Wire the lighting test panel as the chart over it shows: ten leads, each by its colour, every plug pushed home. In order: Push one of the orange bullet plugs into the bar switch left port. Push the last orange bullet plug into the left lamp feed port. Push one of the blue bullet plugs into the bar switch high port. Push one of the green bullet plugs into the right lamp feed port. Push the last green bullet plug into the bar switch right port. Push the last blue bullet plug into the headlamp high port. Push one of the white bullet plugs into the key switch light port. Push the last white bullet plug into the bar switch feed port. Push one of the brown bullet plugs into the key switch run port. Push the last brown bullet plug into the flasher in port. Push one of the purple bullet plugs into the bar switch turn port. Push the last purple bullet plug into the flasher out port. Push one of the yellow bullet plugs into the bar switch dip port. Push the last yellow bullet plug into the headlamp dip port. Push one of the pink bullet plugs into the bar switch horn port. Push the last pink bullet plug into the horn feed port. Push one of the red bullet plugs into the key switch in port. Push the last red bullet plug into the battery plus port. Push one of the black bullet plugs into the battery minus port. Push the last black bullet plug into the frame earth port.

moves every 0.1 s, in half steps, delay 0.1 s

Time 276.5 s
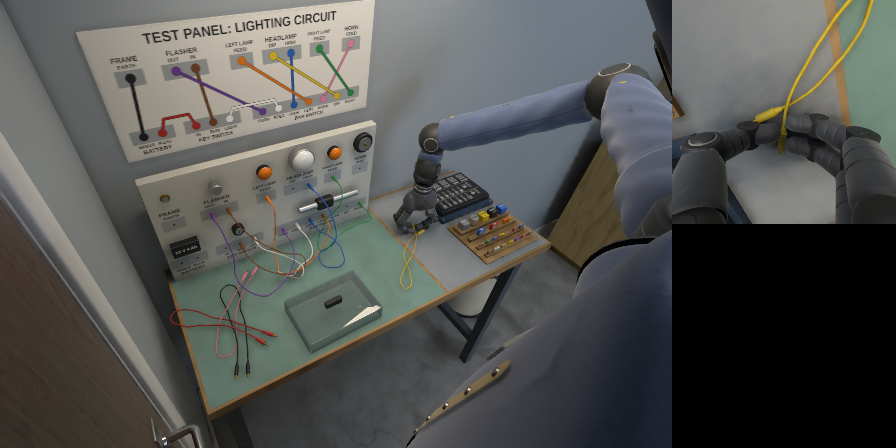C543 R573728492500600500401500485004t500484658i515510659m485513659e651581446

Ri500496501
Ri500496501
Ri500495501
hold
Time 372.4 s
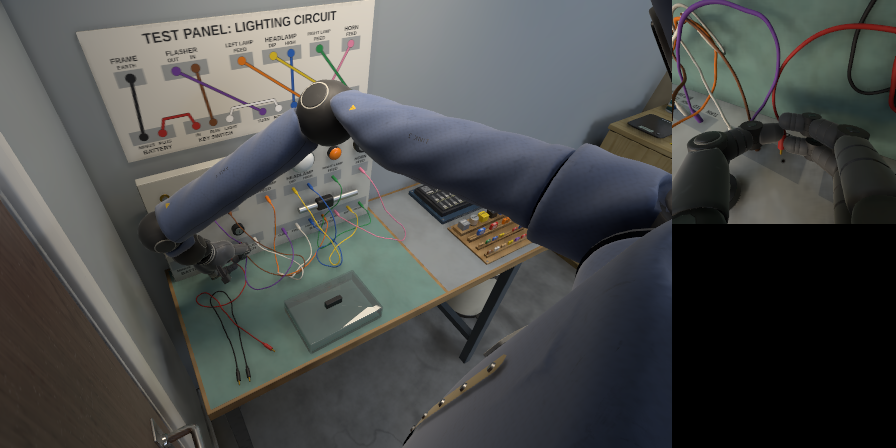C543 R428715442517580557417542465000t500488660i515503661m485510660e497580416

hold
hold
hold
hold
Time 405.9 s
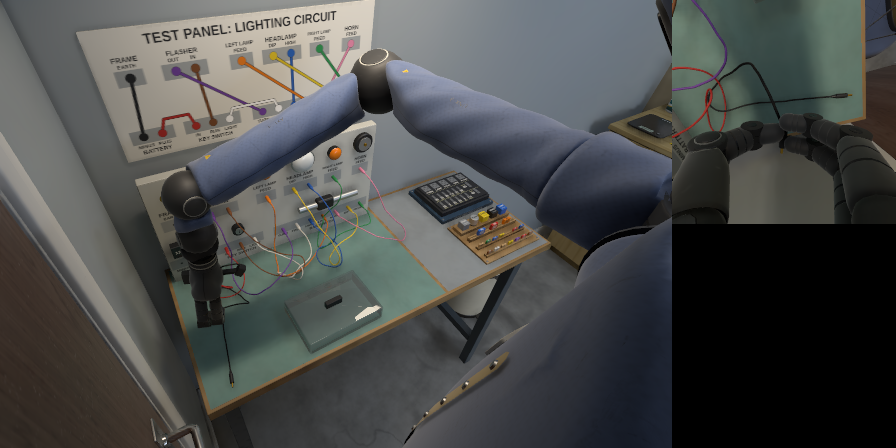C543 R427699389495600499503499400000t500488659i515504658m485511661e522575436

R461502539502574512500
R459510543504572516500
R455514543506572518500
R455518545509570520500e494536492
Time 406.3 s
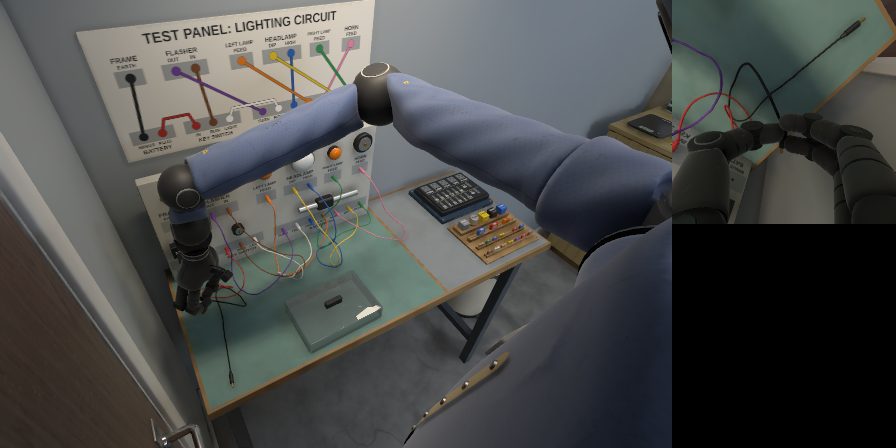C543 R419700397488599505455499411000t500488659i515504658m485511661e523581436

R453520545511564520500e488530488
R453524547511552520500e486532486
R453528549513540520500
R457530553513528520500
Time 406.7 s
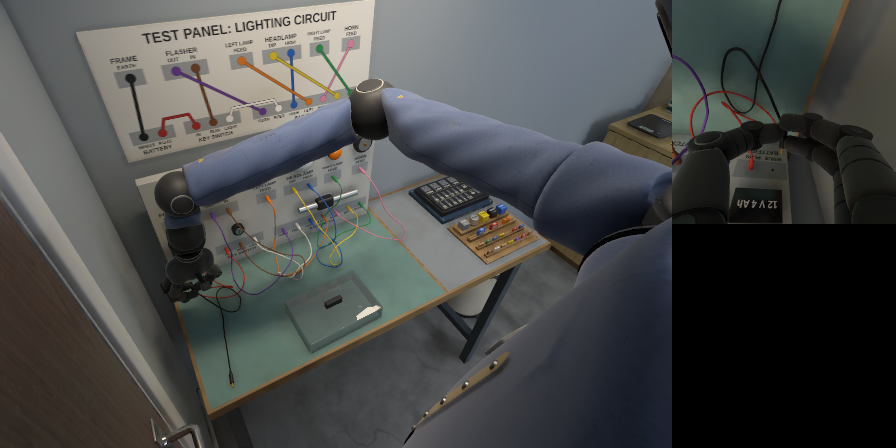C543 R407706410479596520417493445000t500488659i515504658m485511661e520590433

R459530551511518520500
R465526547506514516500
R473518539504514512500e498520494
R481512525502512508500
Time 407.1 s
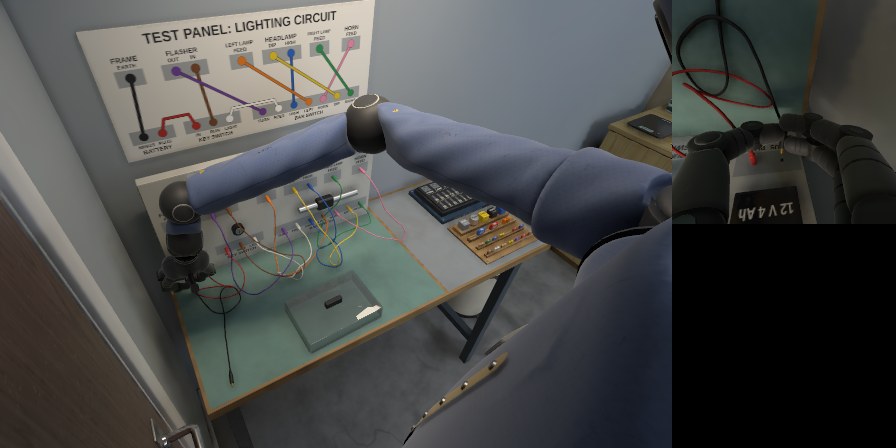C543 R399712421472592529411486457000t500488659i515504658m485511661e520595432

R486504512502508506500
R494500506
hold
hold
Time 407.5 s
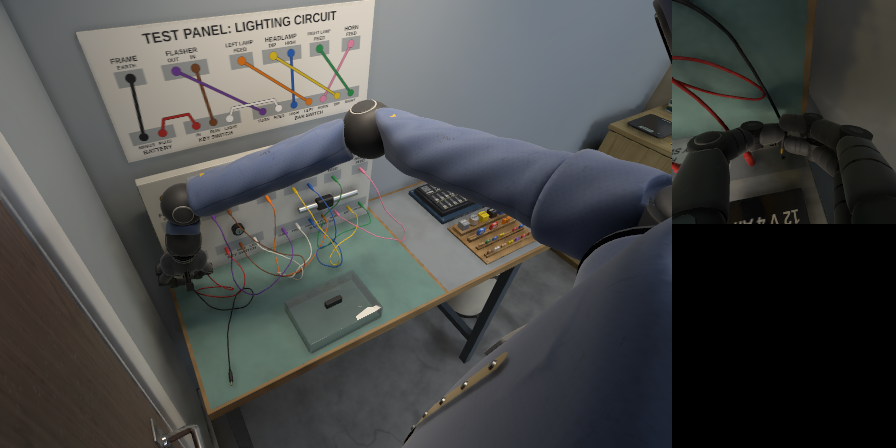C543 R396714426471590532409483463000t500488659i515504658m485511661e519597431

hold
hold
hold
R498498496
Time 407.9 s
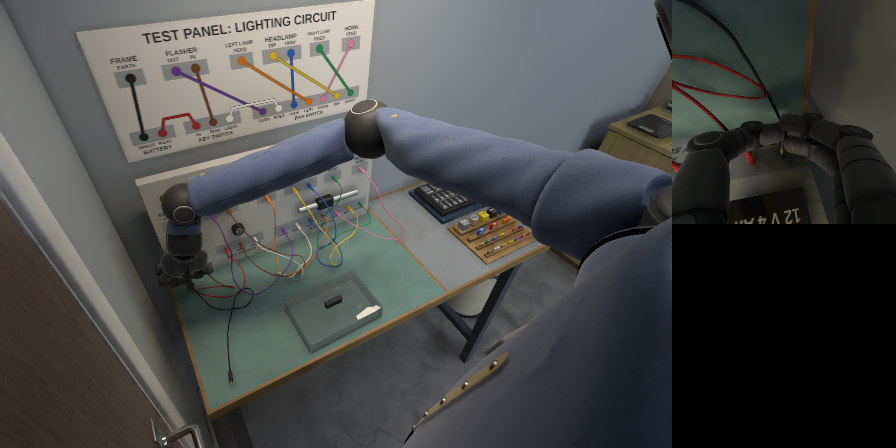C543 R396714426470590532409483463000t500488659i515504658m485511661e519597431

R496498494
hold
hold
hold
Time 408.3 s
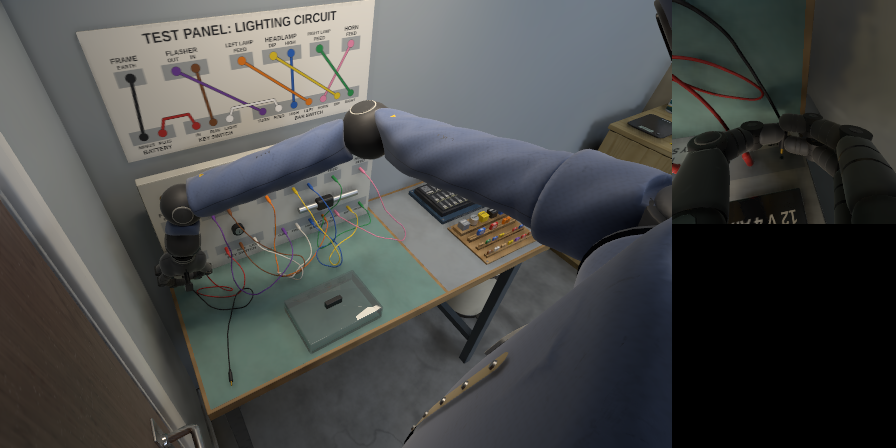C543 R396714425470590532409483463000t500488659i515504658m485511661e519597431

hold
hold
R496496506
R492494514
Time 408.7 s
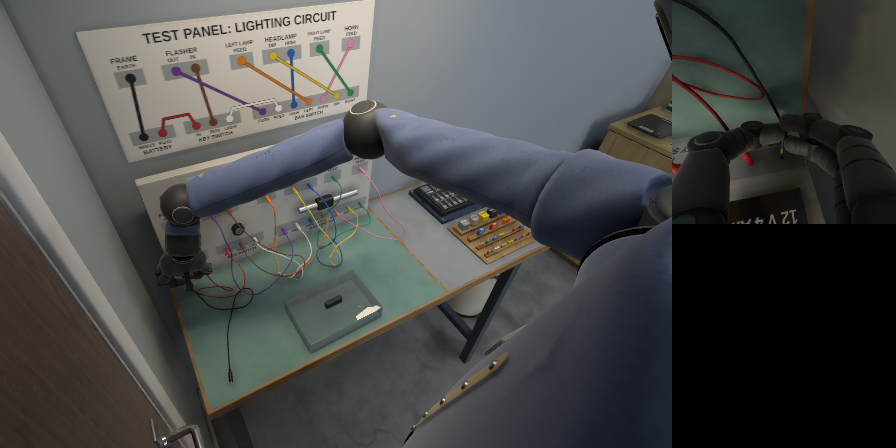C543 R396714425470590532409483463000t500488659i515504658m485511661e519597431

R492496514
R494500510
R496500506
R496500504
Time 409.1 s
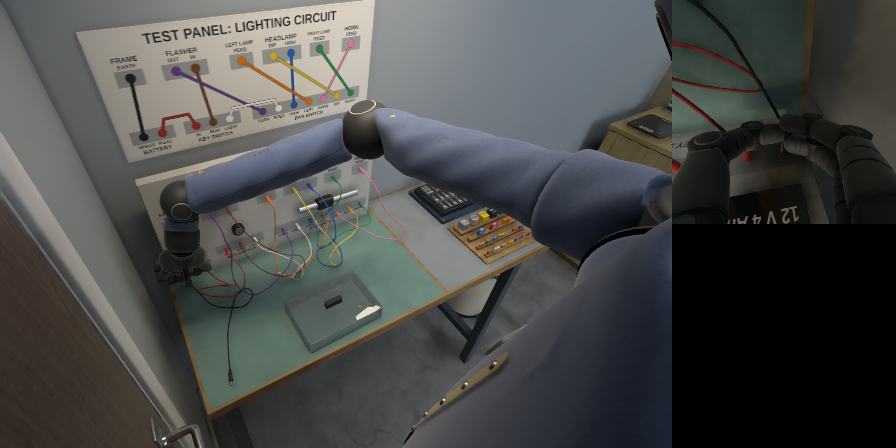C543 R394714428471590532409483463000t500488659i515504658m485511661e518597430

R496500506
R496500508
hold
hold
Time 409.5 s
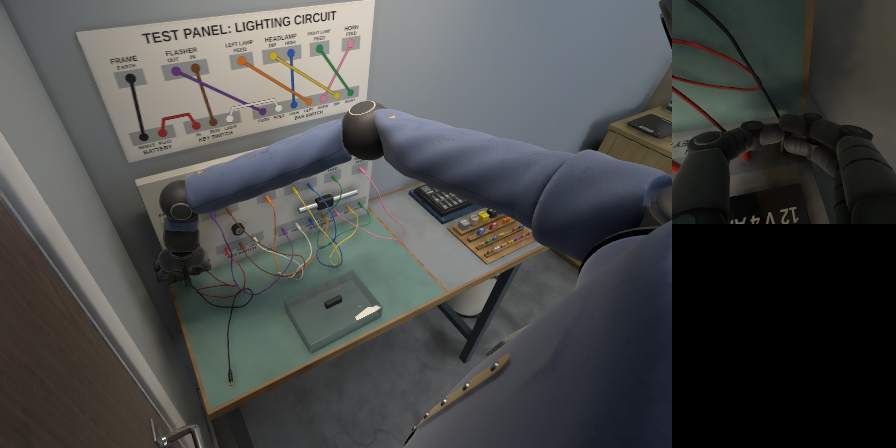C543 R394714429470590532409483463000t500488659i515504658m485511661e518597430

R498496506504498496500
R500492504510496494500
R500488506516494492500
R500482506520494489500
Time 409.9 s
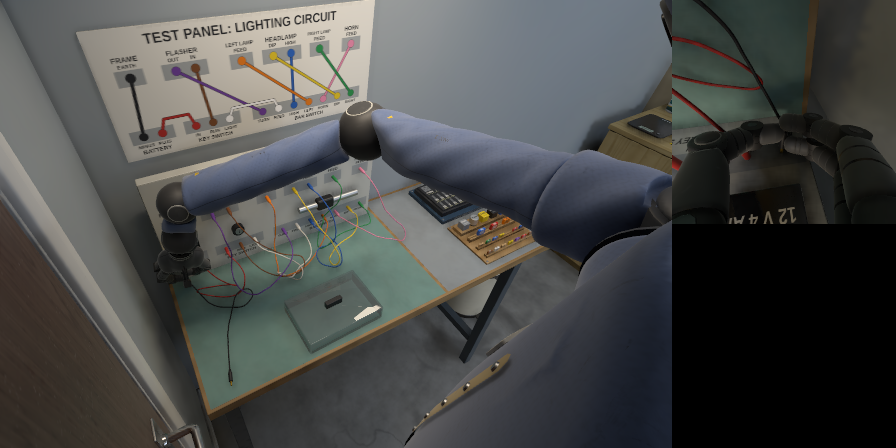C543 R394714429472589535409486462000t500488659i515504658m485511661e516597429

R500476506522496489500
R500474508520498491500e461478473
R496476512512502496500t500526479i500483490m500475483
R490480514506506498500
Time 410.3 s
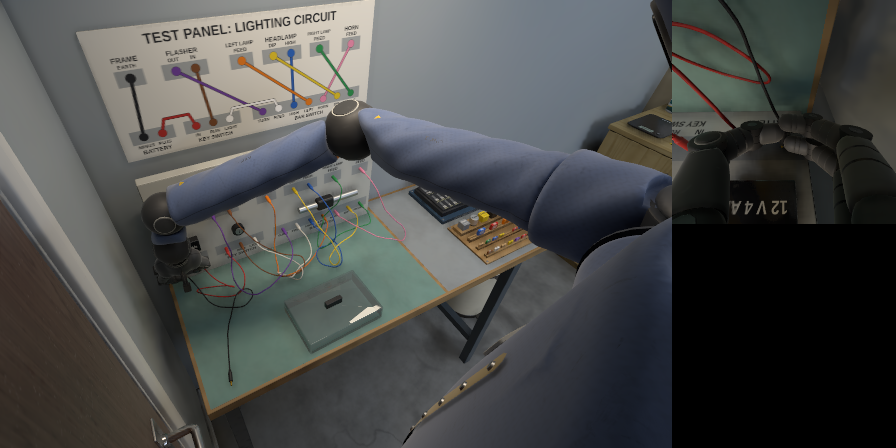C543 R395712429477586546409498458000t500488660i515503657m485511662e509593424

R486492516502508498500
R484496514502508500500t500527478i500483490m500485491
R484496514
R484496514502502502500m500487491
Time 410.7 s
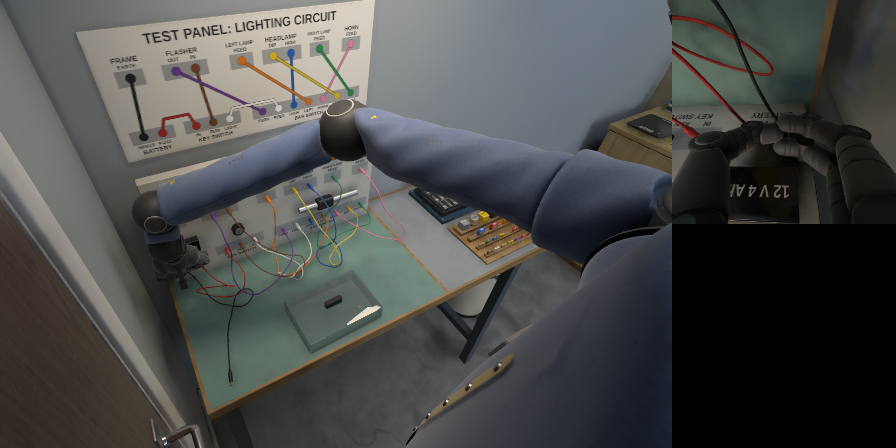C543 R395710431481585549407500463000t500488660i515502656m485499656e506593422

Rt500528478
hold
hold
R490496506
R498498498
